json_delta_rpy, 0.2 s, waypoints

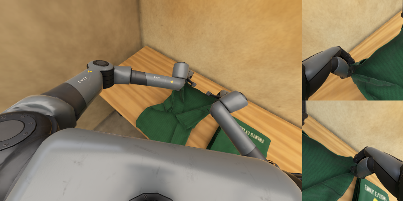R 455 -335 183, 4 -2 -100, 84 -54 4, 0, tips 16 50 119, 25 58 124, 6 59 125, -13 52 121. L 578 -151 182, 5 -3 -100, -85 53 -6, 0, tips 16 -47 120, 25 -59 124, 6 -58 124, -13 -53 121. Base. Head 9 62. Camera 114 10 733, 46 7 -88, 16 -99 0

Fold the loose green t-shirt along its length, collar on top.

{"right": {"position": {"x": 3.9, "y": 14.2, "z": -0.2}, "rotation": {"roll": 0.0, "pitch": 0.0, "yaw": 2.0}, "thumb": {"thumb_x": 6.4, "thumb_y": 23.9, "thumb_z": -14.9}, "index": {"index_x": -2.0, "index_y": -21.1, "index_z": -10.1}, "middle": {"middle_x": 0.0, "middle_y": -13.2, "middle_z": -6.3}, "ring": {"ring_x": -0.1, "ring_y": 0.4, "ring_z": 0.0}}, "left": {"position": {"x": -2.3, "y": 17.9, "z": -0.4}, "rotation": {"roll": 0.4, "pitch": 0.6, "yaw": 1.5}, "thumb": {"thumb_x": 6.1, "thumb_y": -27.6, "thumb_z": -16.2}, "index": {"index_x": -2.0, "index_y": 22.4, "index_z": -10.3}, "middle": {"middle_x": 0.0, "middle_y": 10.5, "middle_z": -4.8}, "ring": {"ring_x": -0.1, "ring_y": 0.1, "ring_z": 0.0}}, "base": {"forward": 5.4, "left": -0.1, "turn_left": -1.7}}
